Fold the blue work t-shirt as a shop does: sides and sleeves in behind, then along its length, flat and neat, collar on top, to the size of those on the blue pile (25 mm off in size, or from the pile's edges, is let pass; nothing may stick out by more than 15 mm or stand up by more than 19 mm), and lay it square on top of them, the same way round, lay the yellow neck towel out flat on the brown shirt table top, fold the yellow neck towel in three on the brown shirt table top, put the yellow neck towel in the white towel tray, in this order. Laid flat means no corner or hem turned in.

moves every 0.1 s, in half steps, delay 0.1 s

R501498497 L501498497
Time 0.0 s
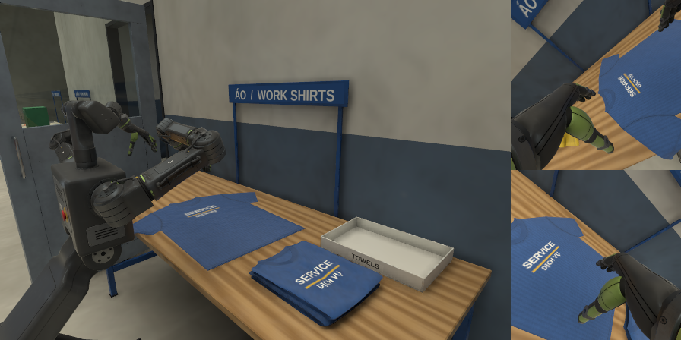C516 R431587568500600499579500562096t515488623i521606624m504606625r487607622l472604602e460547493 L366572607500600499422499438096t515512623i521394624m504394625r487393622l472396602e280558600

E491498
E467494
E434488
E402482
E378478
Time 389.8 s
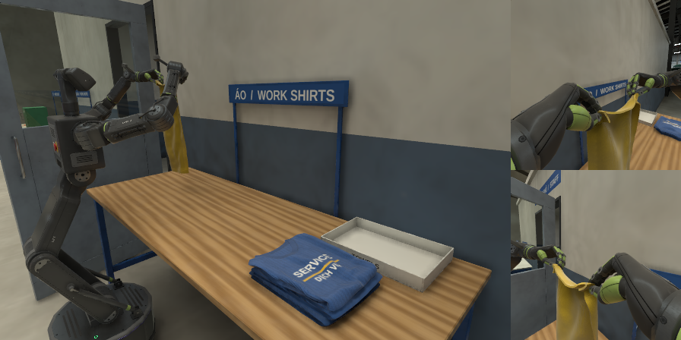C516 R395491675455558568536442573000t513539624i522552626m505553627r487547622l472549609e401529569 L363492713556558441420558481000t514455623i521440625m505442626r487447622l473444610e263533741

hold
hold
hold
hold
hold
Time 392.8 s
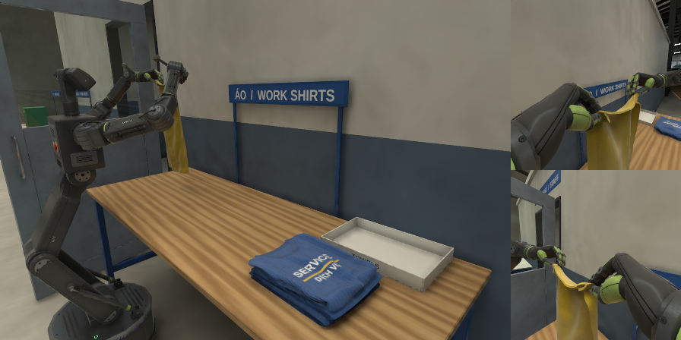C516 R395491675455558568536442573000t513539624i522552626m505553627r487547622l472549609e401529569 L363492713556558441420558481000t514455623i521440625m505442626r487447622l473444610e263533741

hold
hold
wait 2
R500498500499500498500 L500498500502500499500
R504498502498502497500 L504498502504498500500
R509498506499502494500 L509498506507498500500
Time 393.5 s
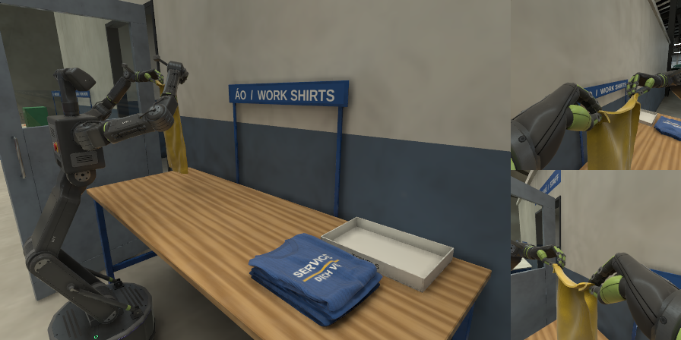C516 R395491675456558568536442573000t513539624i522552626m505553627r487547622l472549609e401529570 L364492713556558441421558481000t514455623i521440625m505442626r487447622l473444610e263533741

R514500510499502491500 L512498509509498499500
R518502514497502488500 L520500513512498500500
R522502517498502485500e498486520 L524502516516498499500
R525500522497504483500 L529502520518496498500
R529502524497504480500 L533502522521496499500
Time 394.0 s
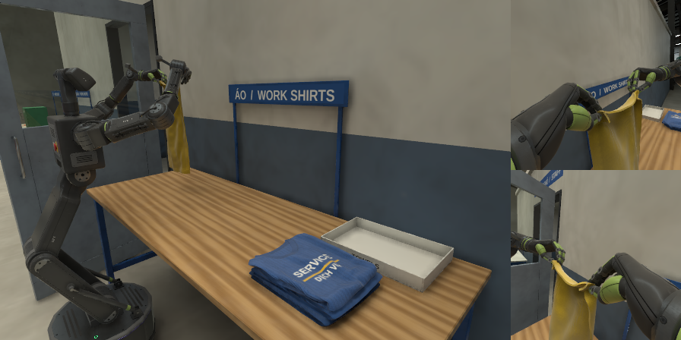C516 R400491679463563568531440574000t513539624i522552626m505553627r487547622l472549609e400527573 L369493717557564449421560486000t514455623i521440625m505442626r487447622l473444610e267531740

R533504527495504477500 L535504526523496500500e529482489
R537506529494504475500 L537504526523496500500
R534504528494504475500 L537506526523494500500
R534504528497506476500 L539506525525494499500
R534506528497506476500 L539506525525496499500
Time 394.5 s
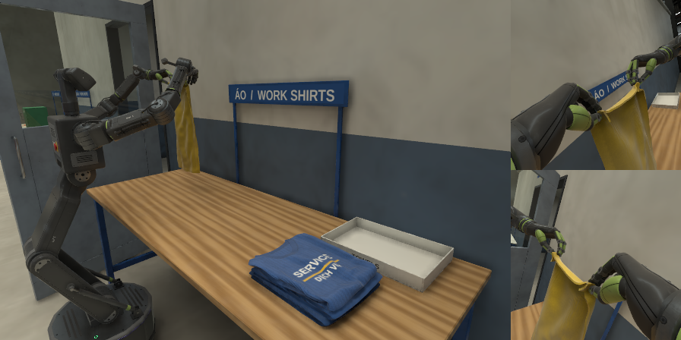C516 R410493687479573565521438576000t513539624i522552626m505553627r487547622l472549609e399523583 L379495725559573465421562496000t514455623i521440625m505442626r487447622l473444610e276526737

R535508530496504474500 L539506525525496499500
R535508530494506475500 L537508526526494500500
R533508531491506475500 L537508526527492502500
R532508529490506473500 L536508524528492504500
R532510529490508473500 L538510523528494504500
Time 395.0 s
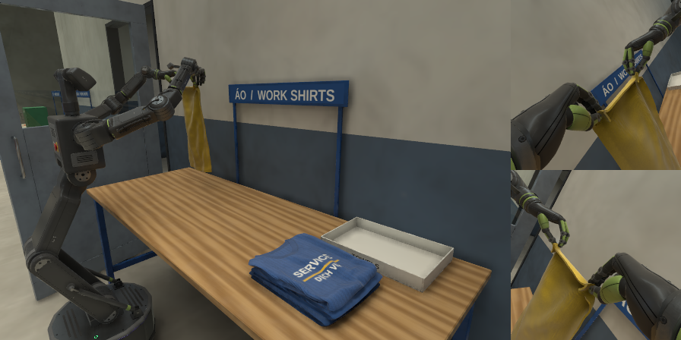C516 R421496696499579562510439578000t513538624i522552626m505553627r487547622l472549609e396520593 L390498734560579486421561507000t514456623i521440625m505442626r487447622l473444610e285523733

R532510529492508472500 L538510523529494501500
R532512529492508472500 L538510523529492501500
R532514529491506475500 L536512524528492504500
R530512526492506476500 L533512522525494503500
R525510522493506478500 L529512520523494502500
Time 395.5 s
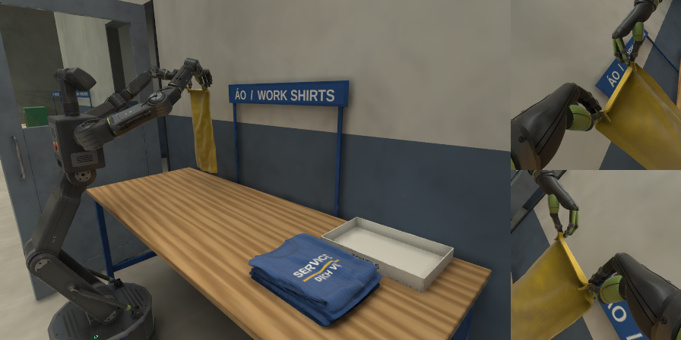C516 R432500704523581554501445583000t514538624i522552626m505553627r487547622l472549609e392516604 L401502742557581511418555518000t514456623i521440625m505442626r487447622l473444610e295519726

R521508518493506481500 L522508517520494502500
R516508514495504484500 L516506511515496502500
R511506510496504486500 L512504509512498500500
R506504506496502490500 L509502504509498499500
R502502503 L506502501507498500500
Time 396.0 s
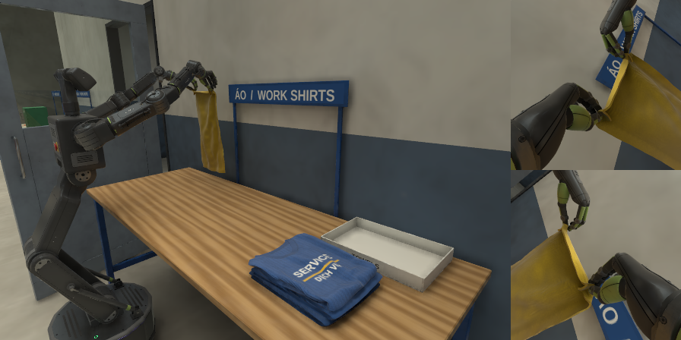C516 R439503710538579548495450586000t514538624i522552626m505552627r487547622l472549609e387515612 L408504747555579526417550524000t514455623i521440625m505442626r487447622l473444610e301517721

R500500500501500497500
R496500498
hold
hold
hold
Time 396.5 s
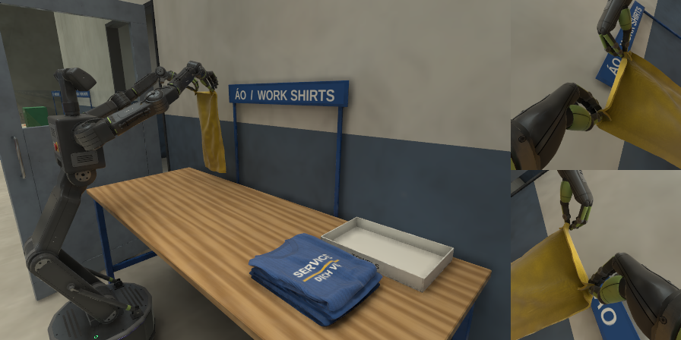C516 R440503711540578547494450587000t514538624i522552626m505552627r487547622l472549609e386514613 L409505748555579529416549525000t514455623i521440625m505442626r487447622l473444610e302517720

R495498496
R492498495 L495498496
L492498495
R494498494
hold
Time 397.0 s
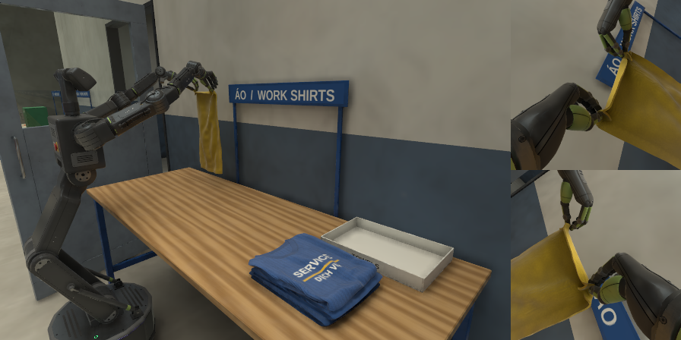C516 R439503711540578547494450587000t514538624i522552626m505552627r487547622l472549609e387515613 L409505748555579529416549525000t514455623i521440625m505442626r487447622l473444610e302517720

hold
R495500496
hold
hold
hold
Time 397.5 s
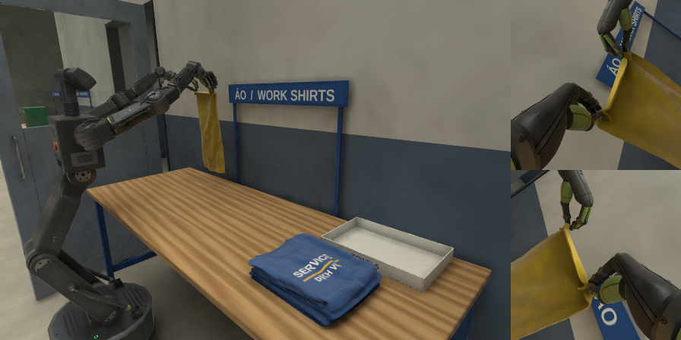C516 R439504711540578547494450587000t514538624i522552626m505552627r487547622l472549609e387515613 L409505748555579529416549525000t514455623i521440625m505442626r487447622l473444610e302517721

hold
hold
hold
hold
hold
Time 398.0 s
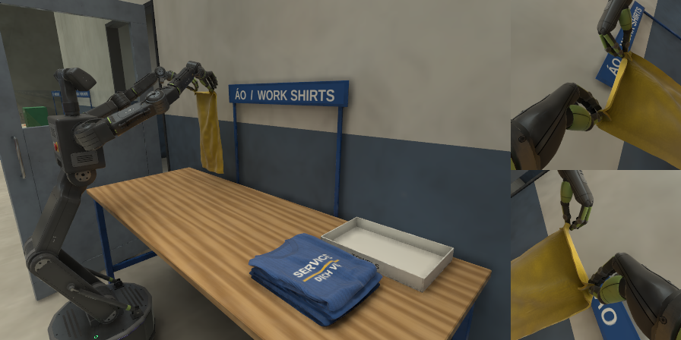C516 R439504711540578547494450587000t514538624i522552626m505552627r487547622l472549609e387515613 L409505748555579529416549525000t514455623i521440625m505442626r487447622l473444610e302517721

hold
hold
hold
hold
hold
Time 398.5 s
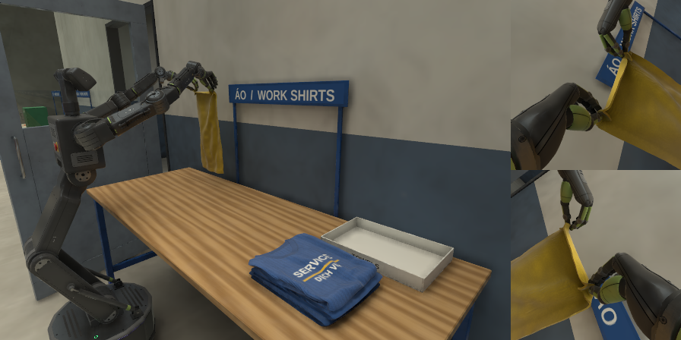C516 R439503711540578547494450587000t514538624i522552626m505552627r487547622l472549609e387515613 L409505748555579529416549525000t514455623i521440625m505442626r487447622l473444610e302517721

hold
hold
hold
hold
hold
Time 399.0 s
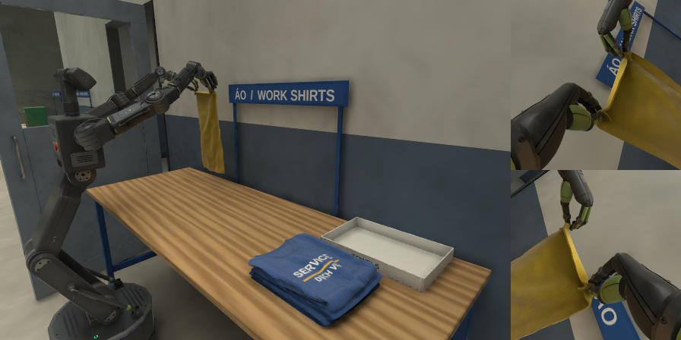C516 R439503711540578547494450587000t514538624i522552626m505552627r487547622l472549609e387515613 L409505748555579529416549525000t514455623i521440625m505442626r487447622l473444610e302517721

hold
hold
hold
hold
hold
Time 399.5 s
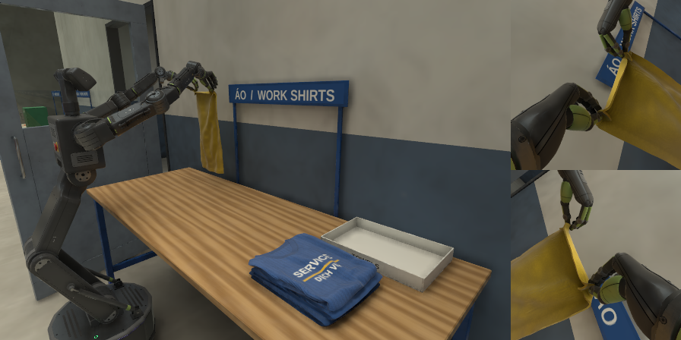C516 R439503711540578547494450587000t514538624i522552626m505552627r487547622l472549609e387515613 L409505748555579529416549525000t514455623i521440625m505442626r487447622l473444610e302517721

hold
hold
hold
hold
hold
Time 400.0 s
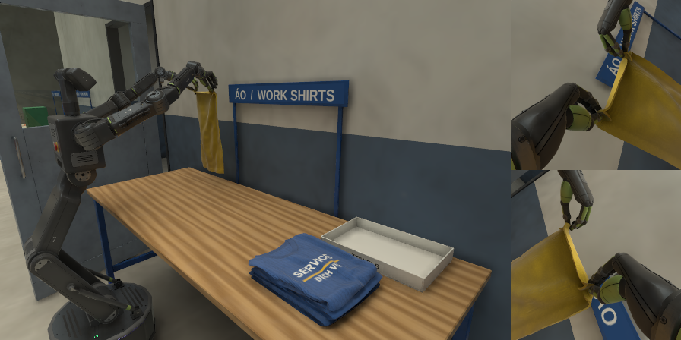C516 R439503711540578547494450587000t514538624i522552626m505552627r487547622l472549609e387515613 L409505748555579529416549525000t514455623i521440625m505442626r487447622l473444610e302517721

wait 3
R497508495 L495508496
R497520495498500501500e509508492 L495522496498500501500e495510510
R495536496 L495536496
R491546494499498503500 L494548494498502501500
R489558490 L490558492499504503500
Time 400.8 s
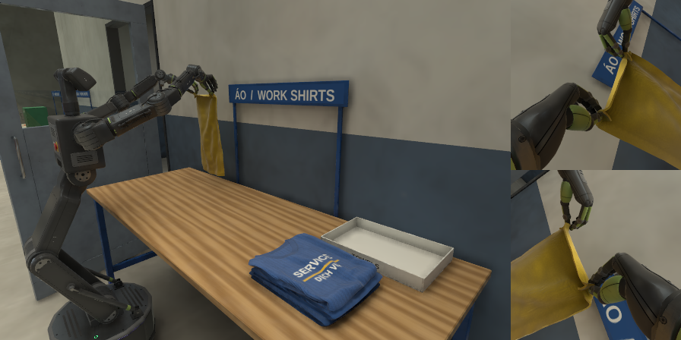C516 R438509710540579547495451587000t514538624i522552626m505552627r487547622l472549609e390517609 L408511748554579528416549524000t514455623i521440625m505442626r487447622l473444610e299519724

R487560487499496503500 L485560488498504504500
R477558479497494502500 L474558481498506504500
R466554472497492502500 L464554473497508502500
R461552468498490504500e522530451 L460552470498510501500e455534530
R461552468498490504500 L460550470499510503500
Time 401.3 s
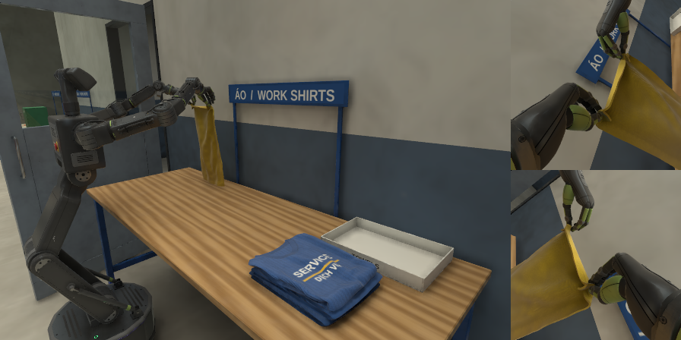C516 R433526706535581547491453588000t514538624i522552626m505552626r487547622l472549609e398527598 L403527743554581524416547528000t514455623i521440625m505442626r487447622l473444610e290531733

R461552468498490504500 L460550470498510504500
R464552468497490502500 L462550469496510505500
R464548468497490502500 L462550469496510505500
R461548468496490505500 L462550469498510504500
R459548469496490505500 L459548469498510504500
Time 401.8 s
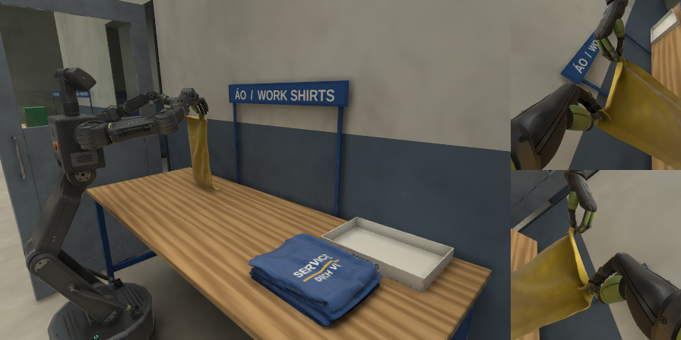C516 R423540697529583548484454588000t514538624i522552626m505552626r487547622l472549609e402535584 L393542735553583517418545535000t515455623i521440625m505442626r487447622l473444610e278539739

R459548469498490504500e504522465 L459548469498510504500
R460548466497490502500 L459548469498510504500
R461548468497490502500 L461548468499510506500
R461550468495490503500 L462548469499510506500e468518506
R462548469495490503500 L462548469499510506500e469514503
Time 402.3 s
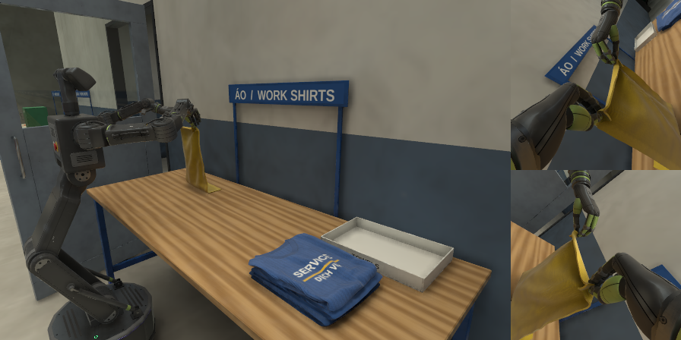C516 R412554689522585548478457587000t514538624i522552626m505552626r487547622l472549609e403542573 L382555727551585511420543541000t515455623i521440625m505442626r487447622l473444610e267546742

R462548469495490503500 L460550470499510506500
R461550468495492503500 L460548470499510506500
R461550468497492502500 L461550468499508506500
R462548469497490502500 L461548468499508506500
R462548469495490503500 L462548469499510506500
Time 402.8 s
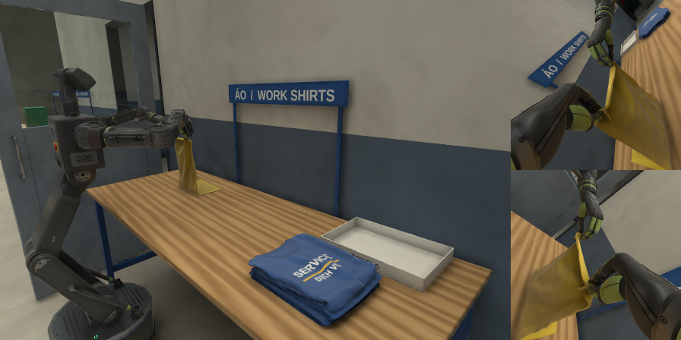C516 R402568681516587546472459587000t514538624i522552626m505552626r487547622l472549609e402548565 L371570718548588505421540547000t515455623i521440625m505442626r487447622l473444610e258551742

R461548468494490501500e495512473 L462548469499510506500
R461548468496490500500e493510478 L462550469499508506500
R460548470497492502500 L459550469499508506500
R462550469495492503500 L462548469498510504500
R461552468494490501500 L462550469499510506500
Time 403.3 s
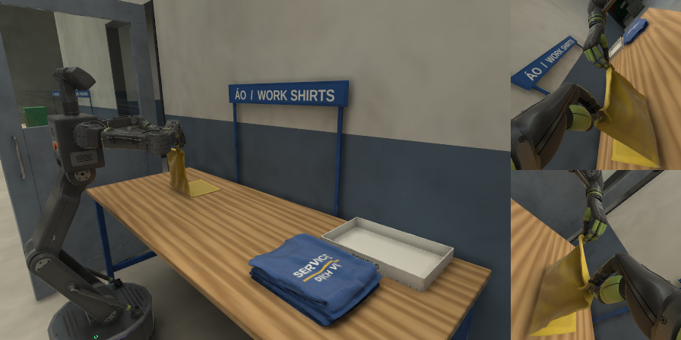C516 R391582673510589544465462586000t514538624i522552626m505552626r487547622l472549609e400552557 L361583710544590500424537553000t515455623i521440625m505442626r487447622l473444610e250555742

R461548468494492501500 L462548469501508506500
R460548470494492501500 L462548469501508506500
R460548470493492500500 L461548468500508507500
R460550470493492500500 L462548469500508507500
R462550469493492500500 L462550469503508508500
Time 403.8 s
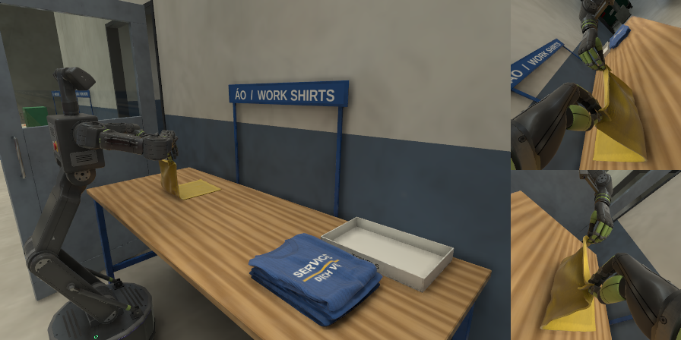C516 R380596664506592539459467585000t514538624i522552626m505552626r487547622l472549609e398557552 L351597702539592497426533559000t515455623i521440625m505442626r487447622l473444610e243559740

R462550469493492500500 L462550469503508508500
R459548469493492500500e496506490 L461548468501508506500
R460548470494492501500 L461548468501508506500e489504497
R462548469493492500500 L461548468501508506500e489504497
R459548469493492500500 L462548469503508508500
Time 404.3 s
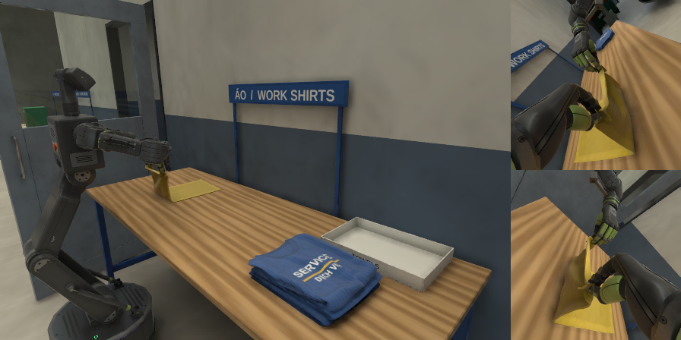C516 R370610656503594533452472583000t514538624i522552626m505552626r487547622l472549609e397560548 L340611694533594496429527565000t515455623i521440625m505442626r487447622l473444610e239562739

R459548469493492500500 L461548468501508509500
R459548469491492501500 L461546468500508507500
R459546469491492501500 L459546469501508506500
R457546468493494500500 L459546469503508508500
R458546467493494500500 L460546466501506509500
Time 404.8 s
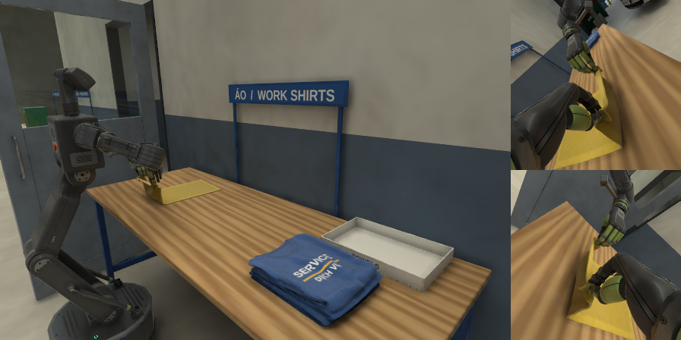C516 R359624647501596527446478582000t514538624i522552626m505552626r487547622l472549609e395564547 L330625685526596495433522570000t515455623i521440625m505442626r487447622l473444610e236565738

R458546467491494501500 L459546464501506509500
R458546467491494501500 L460546466503506508500
R459544469493494500500 L460544466503506508500
R461540472493496500500 L462538469501506506500
R465534474493496500500 L467534473501504506500
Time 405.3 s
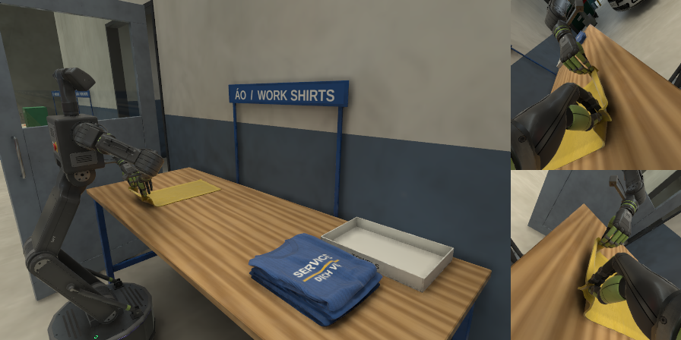C516 R348637639499598520442484580000t514538624i522552626m505552626r487547622l472549609e393571545 L319637676519598495435516574000t515455623i521440625m505442626r487447622l473444610e235570736

R476524480 L474524481501502506500
R484516486497498499500 L482516486500502504500
R490508492 L490508492i499519492
hold
hold
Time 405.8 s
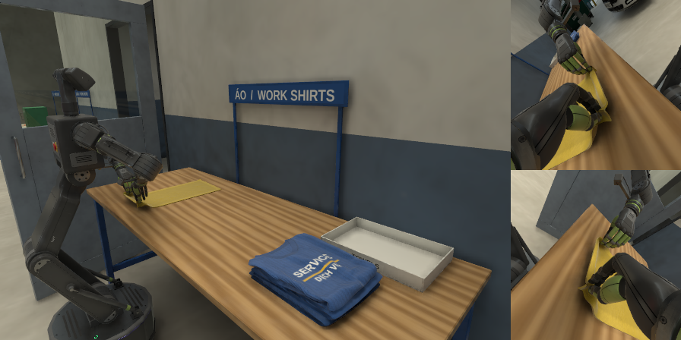C516 R343642635499599517441486579000t514538624i522552626m505552626r487547622l472549609e391575545 L314643672515599495436514576000t514455623i520440625m505442626r487447622l473444610e234573735

hold
R498502497497498499500 L497502499501502502500
R495508496494498499500 L495508496503502505500
R495514496493498500500 L496512493504502507500
R495516496490498499500 L496516493504502510500
R493518497489496497500 L494518494504504510500
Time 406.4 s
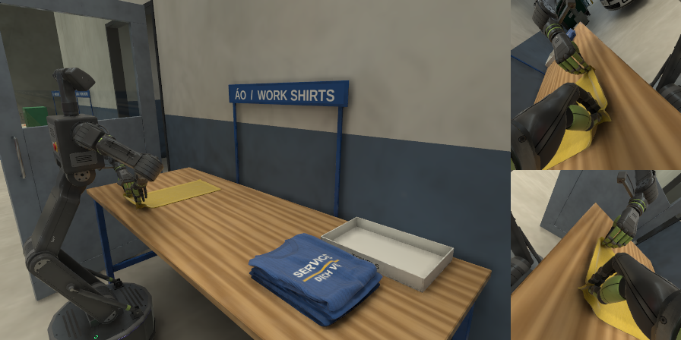C516 R342644634499599512440490579000t514538624i522552626m505552626r487547622l472549609e391576547 L313645671511599497437510577000t514455623i519440625m505442626r487447622l473444610e235574735

R492518495490496499500 L494518494504504510500
R492520495490498499500 L495518496504502510500
R495520496490500499500 L495516496504500510500
R497520495490502499500 L495514496503500508500
R496512498493500500500 L497512495501500506500
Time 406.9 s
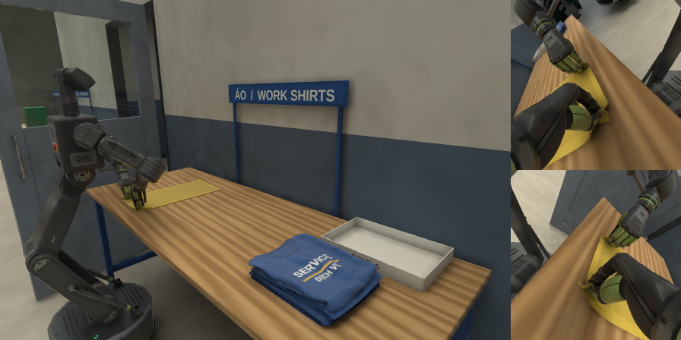C516 R341650633500600503438497578000t514538624i522552626m505551626r487547622l472549609e392579552 L312650671502600500437502578000t514455623i519439625m505442626r487447622l473444610e240578735

R498508497494500499500
L496504498501500502500
hold
hold
R500506496t505533483i497479490m500492495r500502500l500502500 L496504500t505471484i501516494m500510495r500498500l499499500
R501506494t503514494i499494497m499503499r500508500l499509501 L494504501t503491495i501505498m499500498r500491500l499493500
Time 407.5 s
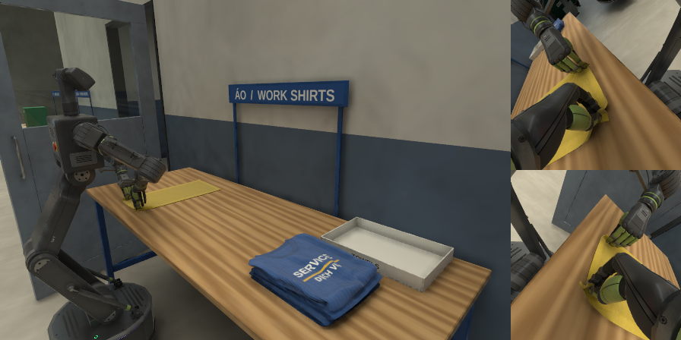C516 R340650633500600500438500578000t514538624i522552626m505551625r487547622l472549609e392580553 L312651670501600500437500578000t514455623i519440625m505442626r487447622l473444610e241579734

R504506491t501492499i499513499m499515500r499525502l499520501 L492504503t501515500i502493500m499489499r500487500l498486500
R504506491t500482500i499518499m499518500r499523500l500521500 L492504505t501524501i501489500m500487500r500484500l500484500
R505504492t500479501i498519499m500520501r500516500l501514499 L492502505t500526502i501489501m500486501r500488500
R503500493t500481501i499517499r501506499l501507499 L493502504t500521501i501490501m500488501l501493499
R503500493t501488501i499512499m500508501l501504499 L495502503t500515500i501492501m500491501
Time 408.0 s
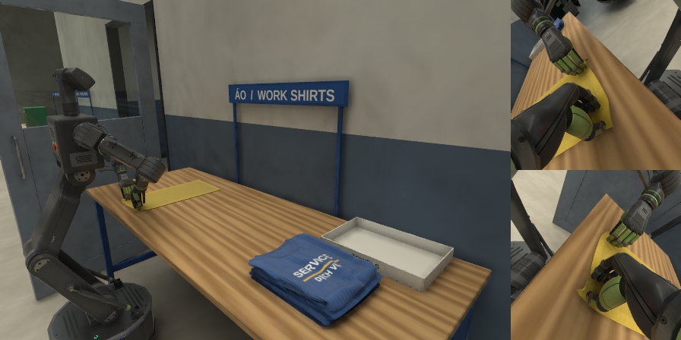C516 R341651632500600500438500579032t515523624i521570625m504571625r487571622l472571610e392579552 L310651671500600500437500578031t515476624i521430625m504430625r487429622l472427610e240578735

R503500493t501492500m500505501 L493502504m500493501
R503500493t501500500i500505500r500498499l500499500 L493502504i501494501m500496501
R503500493t500512499i501497501m500499500 L495502503t500491500i500502500m500500501r500504500l500504500
Rt501526496i501489500m500494499r500498500 L495504503t501476497i500510498m500505499
R502500496t503535490i500481498m500490498 L495504503t500494501i500503500m500504500r500499500l500500501
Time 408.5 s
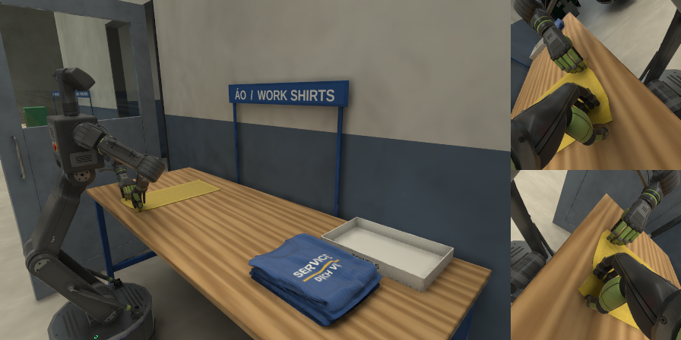C516 R342651631500600500438500579039t515522624i521577625m504576625r487571621l472573609e392578550 L310651673501600500437501578044t515483624i521426625m504424625r487429622l472427609e239577735

Rt503529489i500483497m500491498 Lt500495500i500504500r500502500l500502500
R501498497t501512496i500490498m500493499r500497500l501497500 L496500500t501488497i500510498m500505499r500504500l500504500
R501490497t499498502i500496500m500495500r500495500l501495500 L496494500t501483495i499512498m500506499
R501480497t498494503i500499500m500496500r500495500 L496484500t500491498i500509499r500504500l500504500
R501466494502502499500t498492503r500496500l500496500 L497466502t500501501i500502500r500504500l500504500
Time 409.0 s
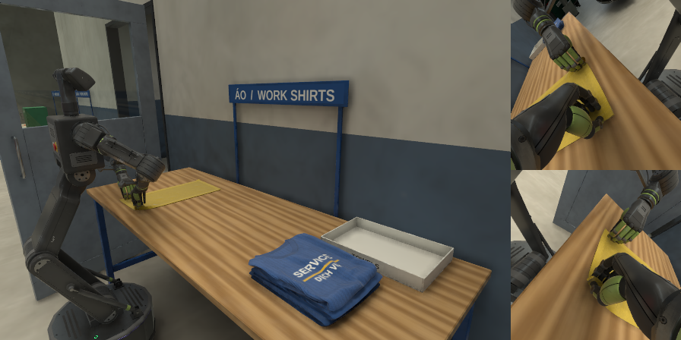C516 R343650630500600500438500579005t518545619i521564624m504567624r488567622l473569609e392577550 L309650673500600500437500578012t516462620i521438624m504432624r487434622l472431609e238576735

R502452496502504499500t498493503i500501500m500499500r500497500l500497500 L498452504500496500500t499518504i500489502m500495502r500493500l500493500
R512444500501512497500t499494503i500502501m500500501 L503444512503486498500l500492500
R523442507502522496500t499495502 L510442520505478497500
R533444515504526495500i500502501r500499500l500499500 L518444529504474495500
R539448521504528495500t500488501i500504500m500504500r500507500l500507500e506476494 L525448536502472496500
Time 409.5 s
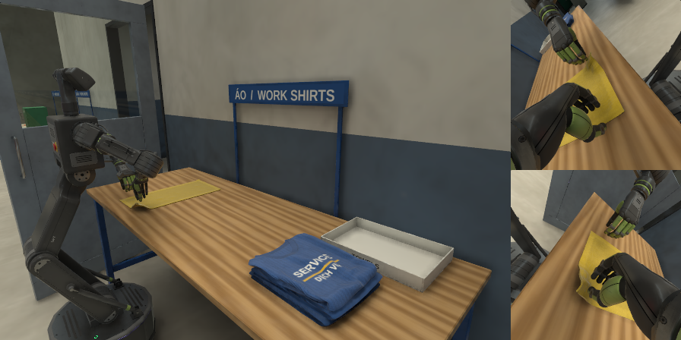C516 R347637631503600501448500585016t515535623i521566625m504566625r488563622l473565609e392572545 L310637677502600503429499570035t515478624i521428626m504428626r487427622l473425609e234571736

R544458522502528496500t500487501i500506500m500507500r500510500l500510500 L527456540502472496500e493476504
R544466522501530497500t500489501 L527466540503470498500
R546470525501532497500 L530470540503468498500
R546474525502532499500 L533474541502468499500
R544480525502530499500 L533480541502472499500
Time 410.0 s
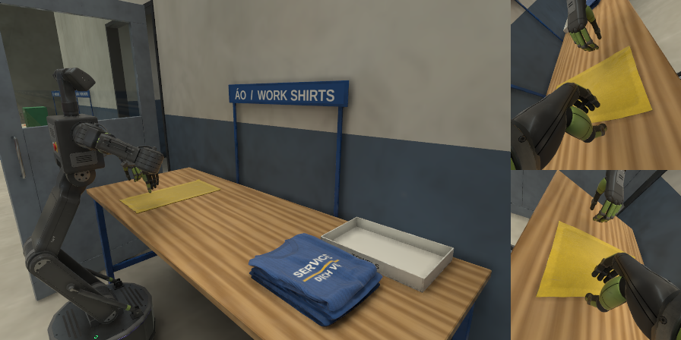C516 R359627638506600502474500597035t515522624i521572625m504572625r488573622l473575609e393568545 L319627689503600506412500547036t515479624i521428626m504428626r487427622l473425609e232566737

R543484523501526497500 L528486537502474499500
R532490518499518498500 L520490528502480499500
R519494512500512500500 L513494518502488499500
R509498504502506499500 L507498507
R502498499 L501498502500498500500
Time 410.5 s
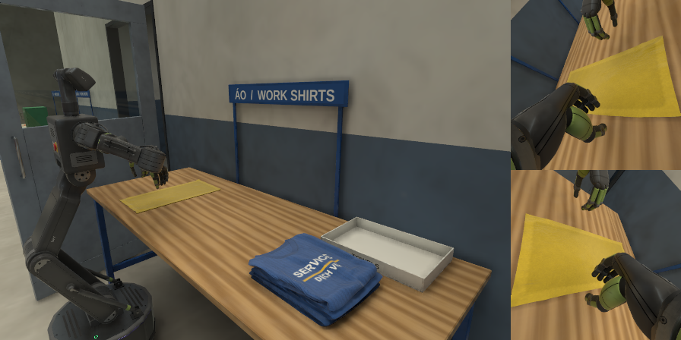C516 R368624643507600500493500600036t515522624i521573625m504573625r488573622l473575609e395568548 L325625697502600507405500530036t515479624i521428626m504428626r487427622l473425609e234566737

hold
hold
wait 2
R500500500
R501500502 L502498499
hold
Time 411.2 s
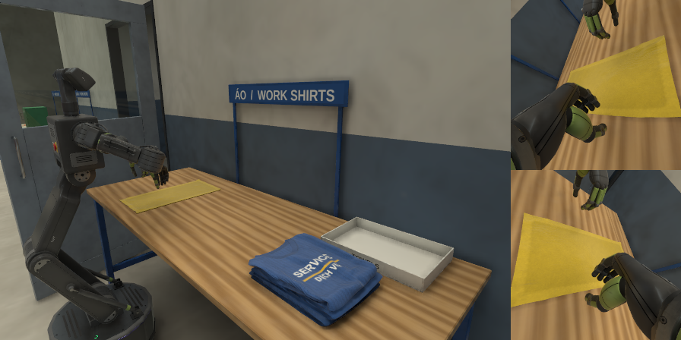C516 R369624643507600501492500600036t515522624i521573625m504573625r488573622l473575609e395568548 L325625697502600507404500529036t515479624i521428626m504428626r487427622l473425609e234566737

hold
hold
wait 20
B496500500
B485500500
L496498498 B470500500
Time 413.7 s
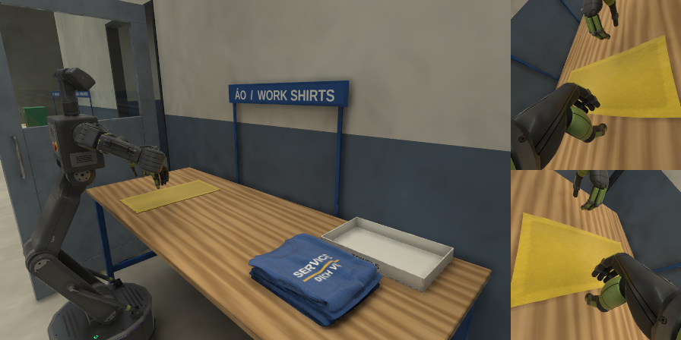C516 R369625643507600501492500600036t515522624i521573625m504573625r488573622l473575609e394568547 L325625697502600507404500530036t515479624i521428626m504428626r487427622l473425609e234566737

B459500500
B458500500
B467500500
B483500500
hold
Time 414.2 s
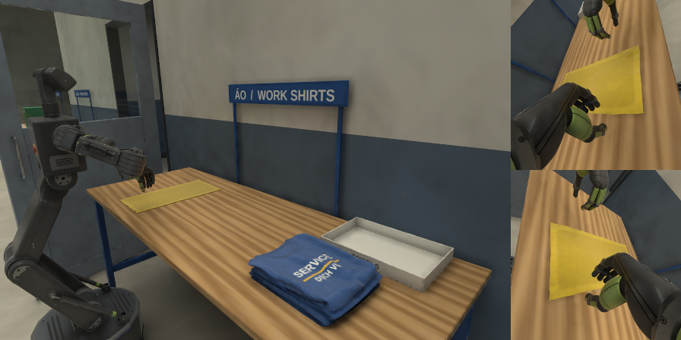C516 R352624630508600501492499600036t515522624i521573625m504573625r488573622l473575609e379568536 L308624684502600507404500530036t515479624i521428626m504428626r487427622l473425609e219566725

hold
hold
hold
hold
hold
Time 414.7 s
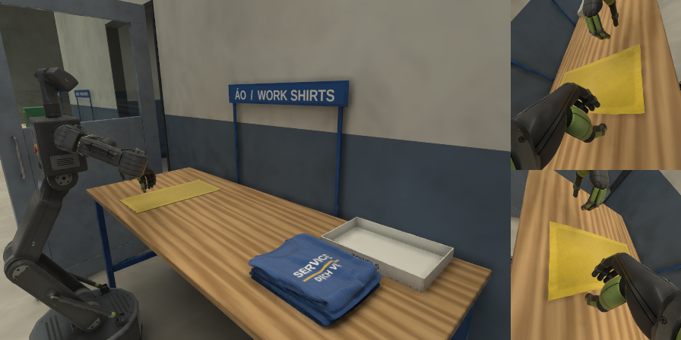C516 R354625632507600500492500600036t515522624i521573625m504573625r488573622l473575609e379568536 L311625686501600506404499530036t515479624i521428626m504428626r487427622l473425609e219566725

hold
hold
hold
R497500499500504500500t500503500i500498500m500497500r500497500l500497500 L501500497500496500500t500497500i500503500m500503500r500503500l500503500
R493502497501510502500t500505499i500499500m500499500 L497502492500490500500t500494499i500503499m500502499
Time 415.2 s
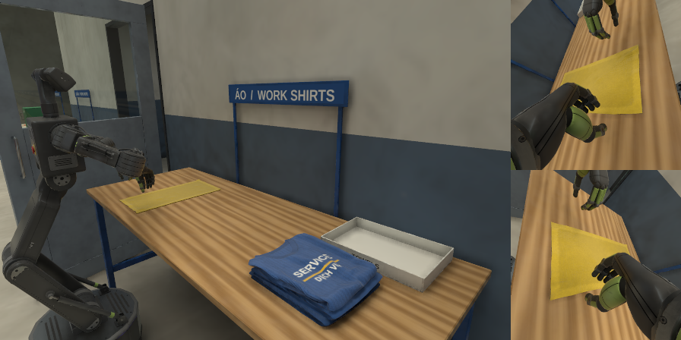C516 R353625631507600501492500600036t515522624i521573625m504573625r488573622l473575609e379568535 L310625685502600507404500530036t515479624i521428626m504428626r487427622l473425609e219566725

R491506496502516503500t501513497i500495499m500497499 L499506487497484499500t500497500i500502500m500502500
R491512496500520504500t500503499i500500501m500499500 L501510483496480500500t500494499i500504499m500502499
R489518497500526504500t500507499i500497500m500498500 L501516483496476500500t500502500i500499500m499500500
R489522497500530504500t500497501i500501500m500500501 L500522481496472500500t500501500i500499500
R487524498500530504500t500494501i500499500 L501524478494470499500t500503501
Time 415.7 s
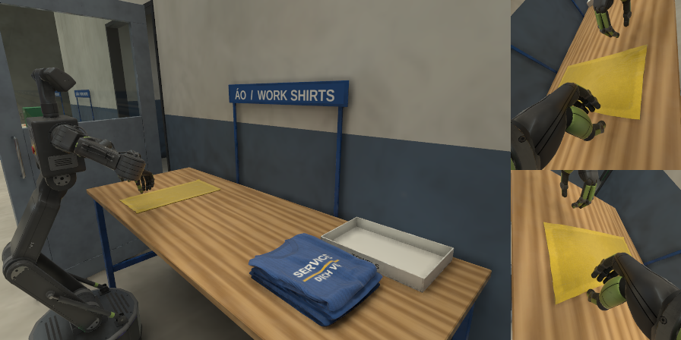C516 R351628630504600500509499600025t515530623i521570625m504570625r488570622l473572609e378572536 L310628682500600504401500514027t515473624i521432625m504431625r487430622l473428609e221571724

R488526496500530504500 L502526480494468499500
R488528496500530504500 L502528480496470500500m501500500
R488530496500530504500 L499530479498470501500
R487534494501530502500 L499536479500470500500
R487538494500530500500 L499538479500470500500
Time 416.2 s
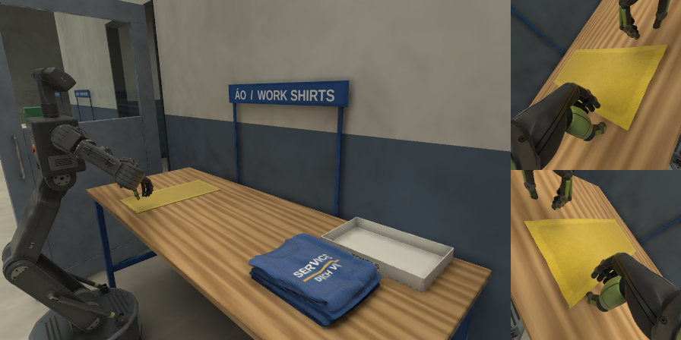C516 R348635630500600500537500593030t515524624i521569625m504570626r488570622l473572609e374582538 L310635676500600500401500485031t515476624i521430625m504430625r487430622l473428609e225582721

R488538496500528500500 L497538480500472500500
R490534495499524498500e485532514 L497534483500476500500
R492526495499516498500 L500526488500484500500
R493518497500510500500 L500518493502490499500
R496510498500506500500 L500508496502494499500
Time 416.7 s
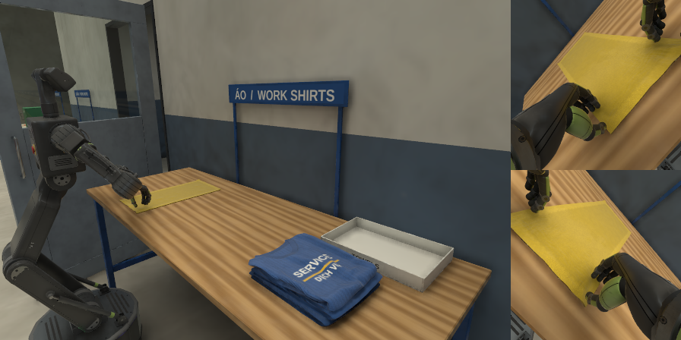C516 R346645629500600500557500582030t515524624i521569625m504570626r488570622l473572609e370592542 L310645672500600499407500462031t515476625i521430625m504430625r487430622l473428609e229594714

hold
hold
L497498499
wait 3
R501496497
hold
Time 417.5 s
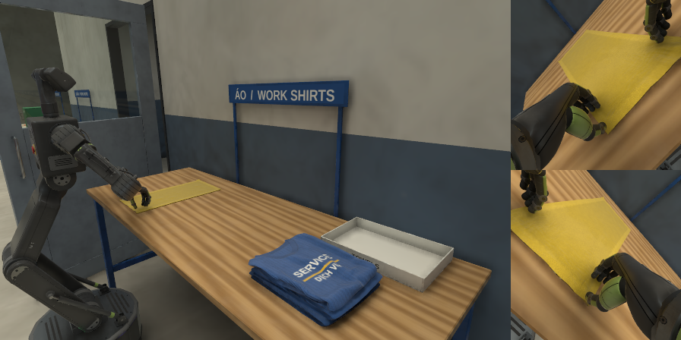C516 R345646628500600500559500580030t515524624i521569625m504570626r488570622l473572609e369593542 L311646671500600500408500460031t515476625i521430625m504430625r487430622l473428609e229595713

hold
hold
R500502500 L498502497
R501508502 L500508496
R501512502 L500512493
R503514501 L500514493
